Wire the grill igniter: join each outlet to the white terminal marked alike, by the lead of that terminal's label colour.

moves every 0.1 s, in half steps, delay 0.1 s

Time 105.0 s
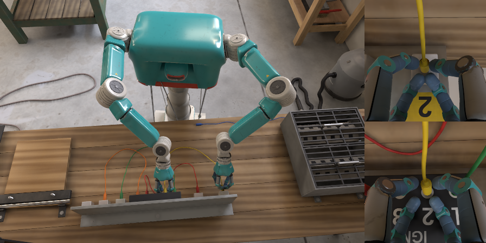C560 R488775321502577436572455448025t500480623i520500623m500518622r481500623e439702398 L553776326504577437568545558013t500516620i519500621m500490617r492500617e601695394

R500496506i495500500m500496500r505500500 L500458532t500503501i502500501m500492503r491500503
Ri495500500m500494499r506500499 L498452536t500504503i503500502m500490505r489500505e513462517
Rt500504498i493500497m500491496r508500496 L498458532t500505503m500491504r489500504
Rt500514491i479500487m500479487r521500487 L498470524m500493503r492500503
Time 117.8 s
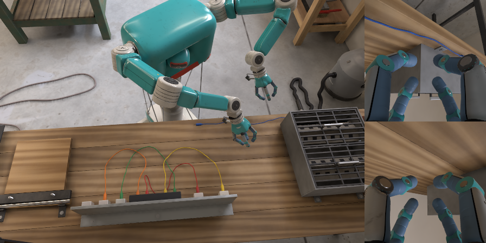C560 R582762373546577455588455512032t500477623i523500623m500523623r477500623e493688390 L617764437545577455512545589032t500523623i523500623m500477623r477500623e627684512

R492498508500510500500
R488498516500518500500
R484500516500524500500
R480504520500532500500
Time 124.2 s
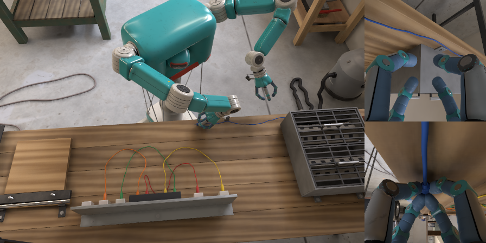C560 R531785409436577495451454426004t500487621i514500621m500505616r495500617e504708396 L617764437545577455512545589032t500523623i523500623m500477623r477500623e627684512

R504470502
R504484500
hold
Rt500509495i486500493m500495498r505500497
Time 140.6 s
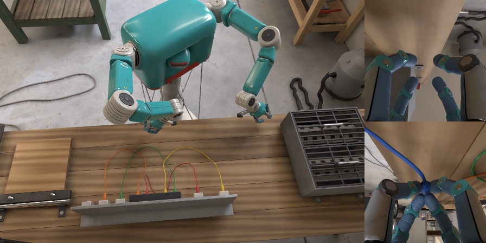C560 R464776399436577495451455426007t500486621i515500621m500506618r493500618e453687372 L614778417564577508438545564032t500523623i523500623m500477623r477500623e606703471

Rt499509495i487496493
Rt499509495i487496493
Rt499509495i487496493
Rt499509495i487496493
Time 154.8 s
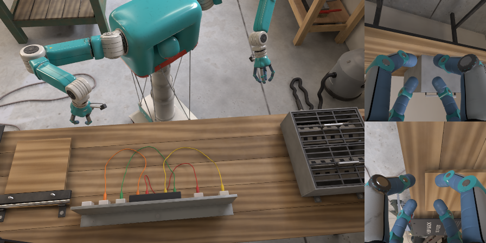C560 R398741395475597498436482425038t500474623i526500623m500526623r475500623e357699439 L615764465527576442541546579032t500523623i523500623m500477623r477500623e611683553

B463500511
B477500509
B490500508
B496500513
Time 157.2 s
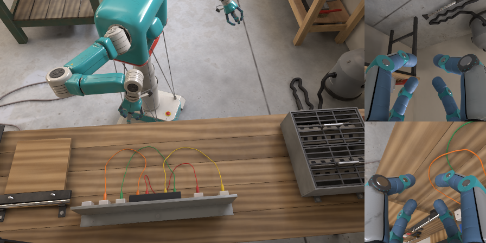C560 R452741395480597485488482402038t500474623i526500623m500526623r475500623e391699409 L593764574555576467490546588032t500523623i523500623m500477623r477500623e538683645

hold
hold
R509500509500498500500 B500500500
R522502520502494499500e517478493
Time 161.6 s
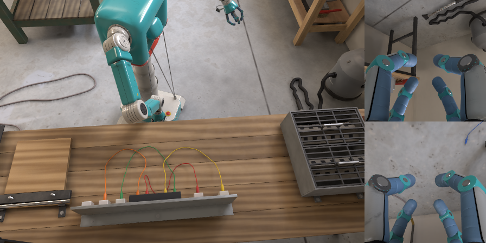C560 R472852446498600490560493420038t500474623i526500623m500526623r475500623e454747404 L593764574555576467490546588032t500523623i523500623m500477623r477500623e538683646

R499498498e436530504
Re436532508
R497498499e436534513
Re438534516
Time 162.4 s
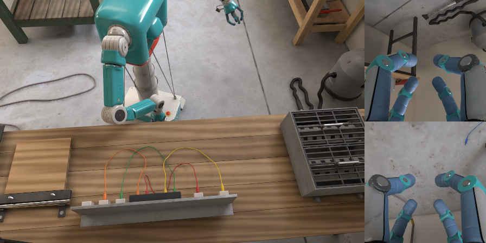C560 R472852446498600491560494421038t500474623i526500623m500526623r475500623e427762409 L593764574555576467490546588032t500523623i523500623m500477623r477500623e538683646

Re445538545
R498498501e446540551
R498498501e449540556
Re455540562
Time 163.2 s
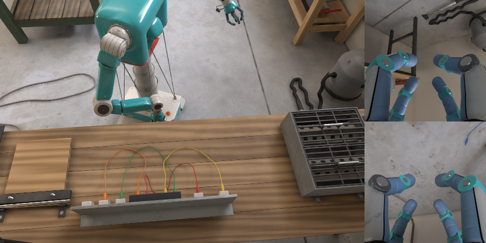C560 R472852446499600491560493421038t500474623i526500623m500526623r475500623e405778433 L593764574555576467490546588032t500523623i523500623m500477623r477500623e538683646

Re495506516
R500498500
hold
hold
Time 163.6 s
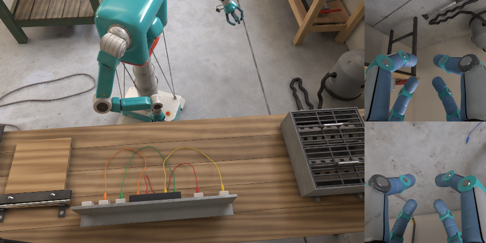C560 R472852446498599490560493420038t500474623i526500623m500526623r475500623e404781439 L593764574555576467490546588032t500523623i523500623m500477623r477500623e538683646

B497500496
B489500484
B477500467
R494496501 L493494500 B466500453
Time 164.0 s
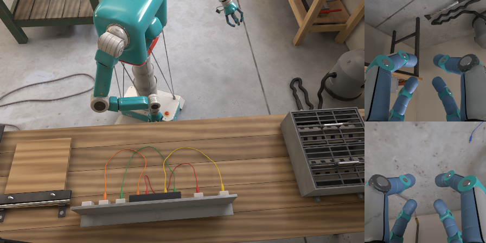C560 R466852447497599490557493418038t500474623i526500623m500526623r475500623e399781441 L592764570554577465493546589032t500523623i523500623m500477623r477500623e538683644

R496496500 B460499443
B460498438
B465497439
L502498499 B474497447
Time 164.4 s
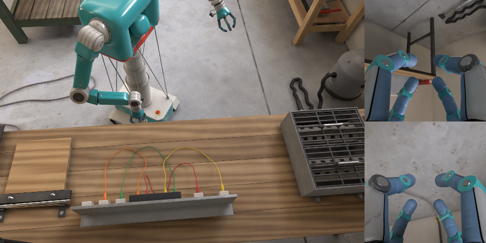C560 R438852452497599490546493411038t500474623i526500623m500526623r475500623e372780454 L579764557549576458505546589032t500523623i523500623m500477623r477500623e537683638

B486496461
hold
L503500500
R501496501
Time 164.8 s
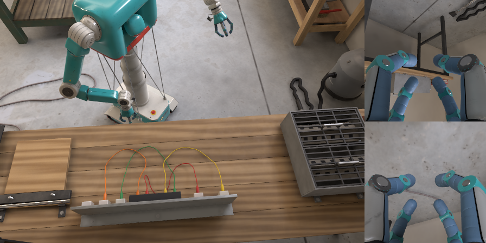C560 R426852454496599491539493408038t500474623i526500623m500526623r475500623e357780463 L575764547546576454511546588032t500523623i523500623m500477623r477500623e538683631

hold
hold
hold
hold
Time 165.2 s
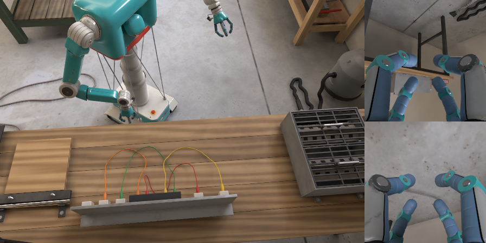C560 R425852454496599491538493408038t500474623i526500623m500526623r475500623e357780464 L574764548545576454512546588032t500523623i523500623m500477623r477500623e538683631

hold
B500500500
R500500500 L500500500
R500504500e502500482 L499504501e501514504
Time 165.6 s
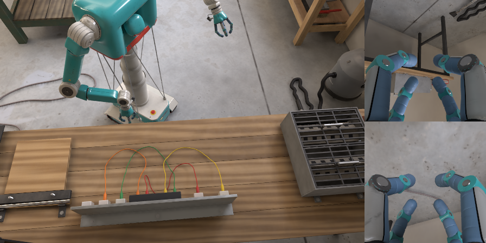C560 R425852454496599491538493408038t500474623i526500623m500526623r475500623e357780464 L574764548545576454512546588032t500523623i523500623m500477623r477500623e538683631

R500512500e502502468 L500512500e501526507
R500518500e502508468 L500520500e503534509
R499524501e504516472 L499524501e503538506
R499530501e505522473 L499530501e503544506
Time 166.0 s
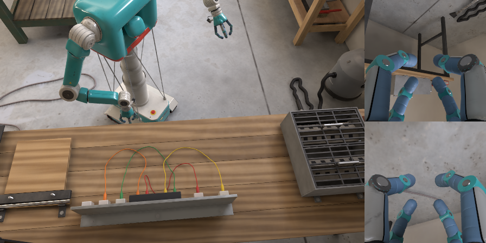C560 R425855454496599491538493408038t500474623i526500623m500526623r475500623e357781459 L574768548545576454512546588032t500523623i523500623m500477623r477500623e538688632

R500536500e505526473 L500536500e504550507
R500542500e506530475 L500542500e506554506
R500548500e509534478 L499548501e506558506
R499550499e508534482 L499550501e507560504
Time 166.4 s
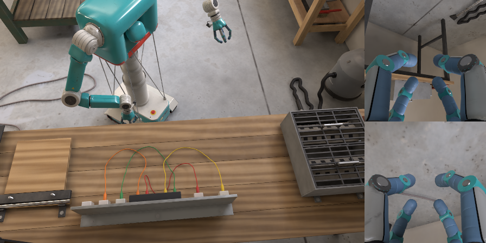C560 R425865454496599491538493408038t500474623i526500623m500526623r475500623e358787453 L574777548545577454512546588032t500523623i523500623m500477623r477500623e539698633

R499542499e506532483 L500544500e506552503
R499536501e505532485 L500536500e503548503
R500536503e505534487 L499536501e503548506
R500536500e506536489 L499538501e504548504
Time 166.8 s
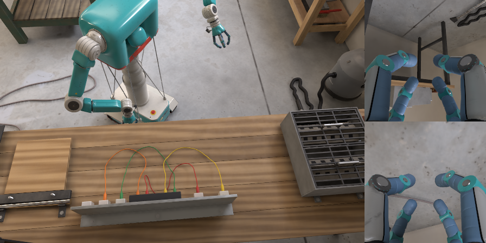C560 R425875454496599491538493408038t500474623i526500623m500526623r475500623e360794449 L574787548545576454512546588032t500523623i523500623m500477623r477500623e540710634

R500538500e505536487 L500540500e503548503
R499540501e505536487 L499540499e504550504
R499540501e506536489 L499540501e504550504
R500538500e504536490 L499538501501500501500e504548504
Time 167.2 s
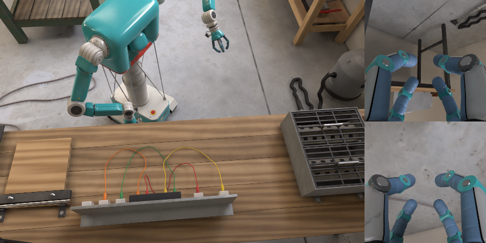C560 R425884454496599491538493408038t500474623i526500623m500526623r475500623e361802447 L574796548545576454512546588032t500523623i523500623m500477623r477500623e541721635

R500540500e504538490 L500540500e506550503
R499540501e504538490 L500540500e504550504
R499540501e506538489 L499540501e504550504
R500538500e506538489 L499538501e504548504
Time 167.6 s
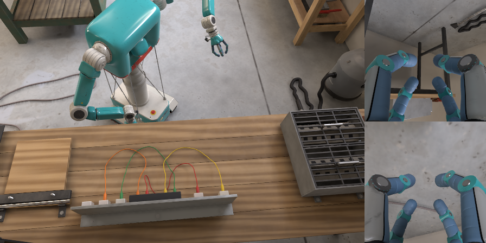C560 R425893454496599491538493408038t500474623i526500623m500526623r475500623e362810444 L574806548545577455512545588032t500523623i523500623m500477623r477500623e542732636

R500542500501500501500e507538490 L500542500e506550503
R497540500e506536492 L500540500e506550503
R497538500e503536492 L500538500e506548503
R500536500e504536490 L499538501e504546504
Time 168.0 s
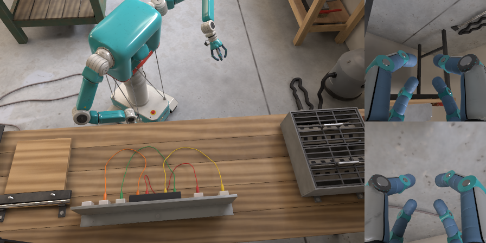C560 R424902454495599491538494408038t500474623i526500623m500526623r475500623e363818442 L574815548545577455512545588032t500523623i523500623m500477623r477500623e543742637

R500536500e504536490 L500536500e504546504
R500540500e506538492 L500540500e506550503
R499540501e506538492 L499540501e506550503
R499538501e504536490 L499538501e504546504
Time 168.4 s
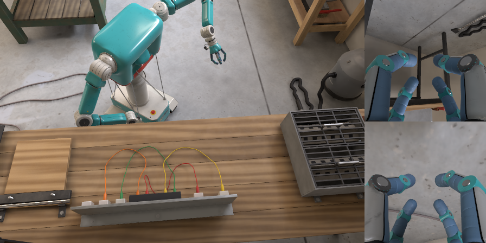C560 R424911454495600491538494408038t500474623i526500623m500526623r475500623e364826440 L574824548545577455512545588032t500523623i523500623m500477623r477500623e544753637

R500538500e506538492 L500538500e506548503
R500542500e506538492 L500542500e506550503
R500538500e506538492 L499540501499500501500e506548503
R500536500e506536492 L499538501e506548503
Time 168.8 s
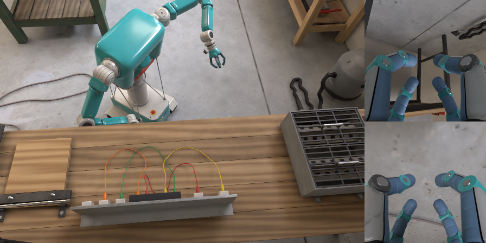C560 R424921455495600492538494408038t500474623i526500623m500526623r475500623e365834438 L574834548545577455512545588032t500523623i523500623m500477623r477500623e546764638

R500536500e506536492 L500534500e506546503
R500536500e506536492 L499536501e506546503
R500536500e506536492 L499536501e507546502
R499536501e506536492 L500536500e506544500
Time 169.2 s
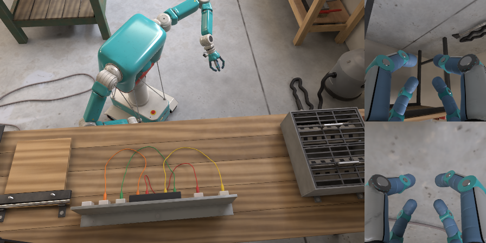C560 R424929454495600491538494408038t500474623i526500623m500526623r475500623e366842436 L574842548544577454512546588032t500523623i523500623m500477623r477500623e546774639

R499538501e507536490 L500536500e507546502
R500538500e507536490 L500536500e507548502
R501536499e507536490 L499536501e506546503
R500536500e507536490 L499536501e506546503
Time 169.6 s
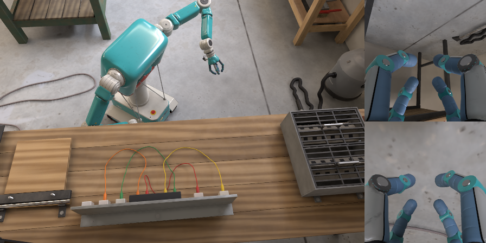C560 R424938455495600492538494408038t500474623i526500623m500526623r475500623e367850434 L574851548544577454512546588032t500523623i523500623m500477623r477500623e548784640

R500538500e507536490 L499536501e506546503
R500538500e507536490 L500536500e506546503
R501534499e507536487 L500532500e506546503
R501528499499500499500e506534486 L499528501499498499500e503544503
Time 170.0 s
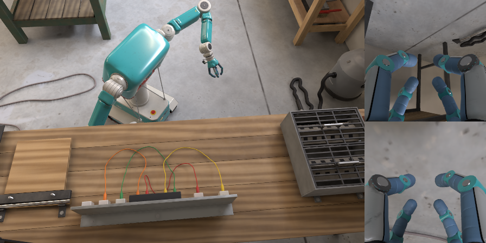C560 R424946454495600492538494408038t500474623i526500623m500526623r475500623e369858432 L574859548544577454512546588032t500523623i523500623m500477623r477500623e549793640

R501522499e505528487 L499522501e501536504
R501516499e507518490 L500512500e503526503
R501510499e507510493 L500506500e501518501
R500504500e506504494 L499502501e500510503
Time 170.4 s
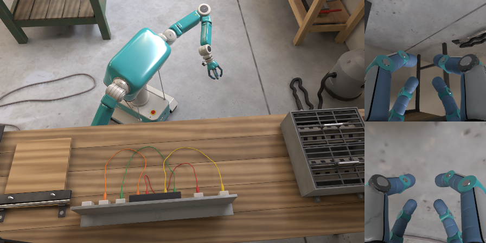C560 R425951454496599491538493408038t500474623i526500623m500526623r475500623e370864429 L574863548545576454511546588032t500523623i523500623m500477623r477500623e549801641

R500500500
hold
hold
R496506496t500501500i499500500m500499500r501500500
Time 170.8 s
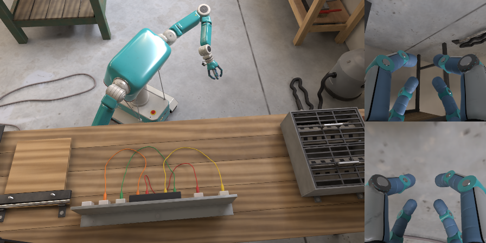C560 R425951454496599491538493408038t500474623i526500623m500526623r475500623e371864428 L574864548545577454511546588032t500523623i523500623m500477623r477500623e549802641

R492516488501504499500
R488528478501508499500
R485538470503510497500
R481548463503510497500
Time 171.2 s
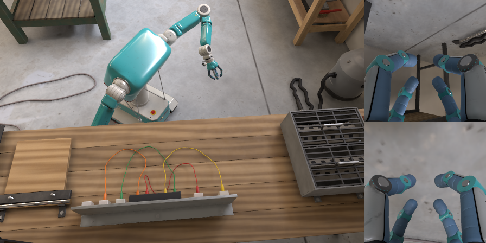C560 R424956450496600492534494406036t500475623i525500623m500525623r475500623e371864428 L574864548545577454511546588032t500523623i523500623m500477623r477500623e549802641

R477554458503512497500
R477558456504514496500
R477558456504514496500
R478558457504514496500
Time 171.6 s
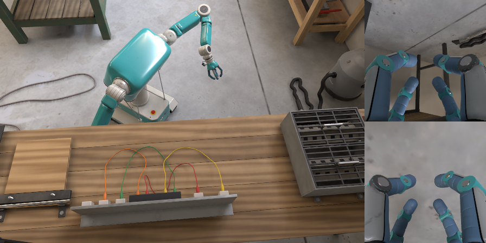C560 R419969441498600495525496403036t500475623i525500623m500525623r475500623e371864429 L574864548545577454511546588032t500523623i523500623m500477623r477500623e549802641

R478558457504514496500
R481550460503514497500
R482542467504512499500
R486530477
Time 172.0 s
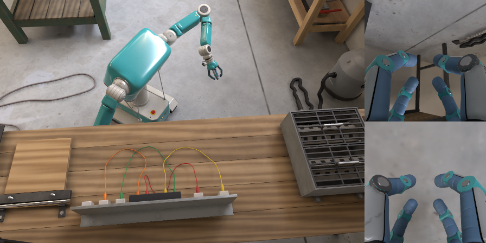C560 R415981432500600499515499401036t500475623i525500623m500525623r475500623e373867429 L574864548545577454511546588032t500523623i523500623m500477623r477500623e549802641

R493518484501504499500
R497508494
hold
R500498500
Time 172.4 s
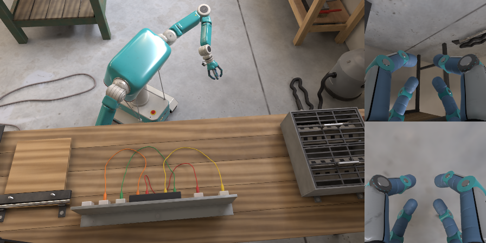C560 R414985430500600500512500401036t500475623i525500623m500525623r475500623e376869430 L574864548545577454511546588032t500523623i523500623m500477623r477500623e549802641

hold
hold
hold
hold
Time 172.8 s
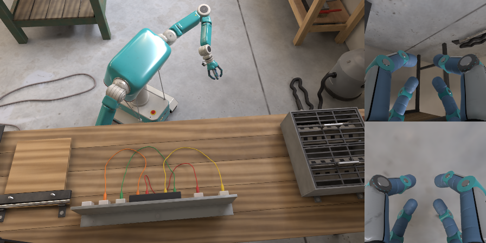C560 R414985430500600500512500401036t500475623i525500623m500525623r475500623e376869430 L574864548545577454511546588032t500523623i523500623m500477623r477500623e549802641

R500498500
hold
hold
B501500501
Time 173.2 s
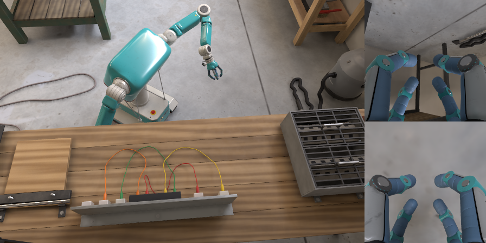C560 R414985429500600500512500401036t500475623i525500623m500525623r475500623e376869430 L574864548545577454511546588032t500523623i523500623m500477623r477500623e549802641

B507500507
B517500520
R503498500 B529501535
L500498503 B540503548
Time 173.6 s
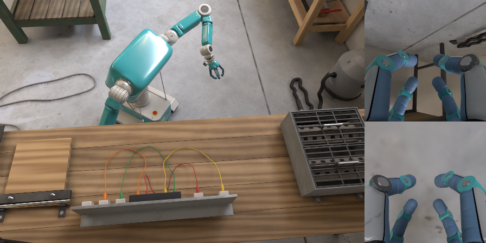C560 R422985426500600500516500401036t500475623i525500623m500525623r475500623e382869427 L578864550547577456508546588032t500523623i523500623m500477623r477500623e550803642

L503500503500500500500 B550504557
R502498499 B558506563
B562508564
B563510560
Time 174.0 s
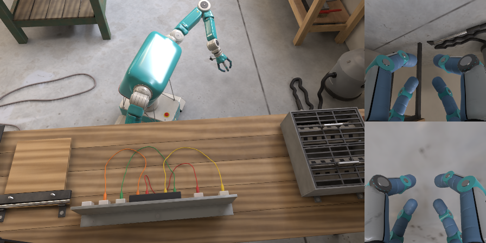C560 R467985417500600500535500406036t500475623i525500623m500525623r475500623e423869410 L595864569555576466491546588032t500523623i523500623m500477623r477500623e550802652

B563511550
B559512542
R498498501 B552513535
B542515525
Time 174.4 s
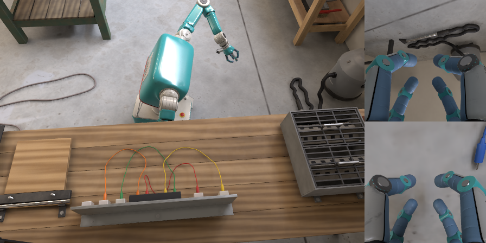C560 R519985415500600500554500416036t500475623i525500623m500525623r475500623e479869400 L612864592561577479472546584032t500523623i523500623m500477623r477500623e548802664

B531516513
R498496499 L499496496 B519517501
B507518487
R498498500
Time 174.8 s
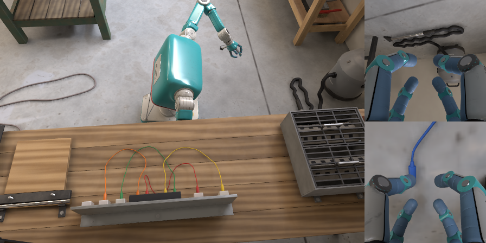C560 R542985418500600500561500421036t500475623i525500623m500525623r475500623e510869399 L619864602562577484464546581032t500523623i523500623m500477623r477500623e549802669

L498496500
hold
hold
hold
